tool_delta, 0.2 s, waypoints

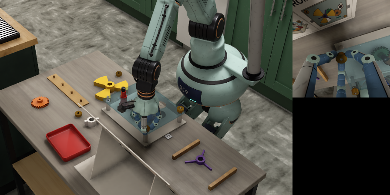R 18 1048 1137, 1 100 1, 14 -1 99, 24, tips 0 -20 147, 17 10 147, -17 10 147. Base. Camera 1115, 1 63 78, 100 -2 0

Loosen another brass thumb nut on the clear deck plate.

R500500500500500500483t500511494i485491491m515491491 B500500500
